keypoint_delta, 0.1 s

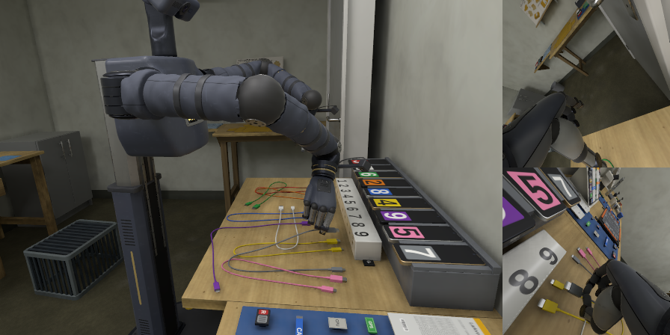R 153 385 719, -19 98 3, -14 0 -99, 0, tips 15 38 107, 19 50 108, 7 45 64, -10 42 57, -22 42 52. L 185 288 1284, -19 98 -2, 10 0 -100, 71, tips 15 12 123, 15 -104 124, 6 -43 74, -10 -40 67, -21 -39 60. Base. Camera 432, -1 28 96, 100 5 0

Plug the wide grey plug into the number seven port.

R502502553501501500501501500t504514491i503486490m500500500r499501499l500500499 L500501500501499496500499505t500500500i500498500m500500500r500500501l500500500 B500500500
